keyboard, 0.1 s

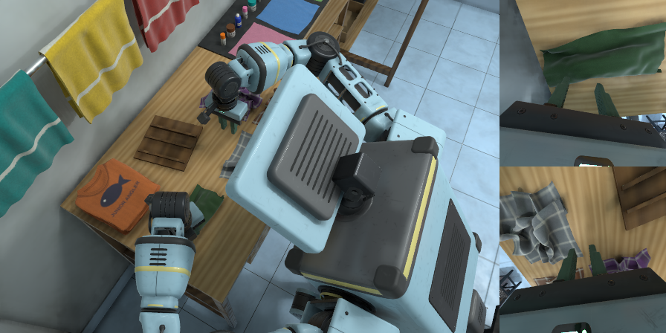R -78 925 639, 1 100 0, -88 1 48, 24. L -182 951 307, 0 100 0, 77 0 64, 47. Base. Camera 1811, -1 88 48, 100 2 0

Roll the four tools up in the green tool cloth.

L> a1 w1 e3 z4
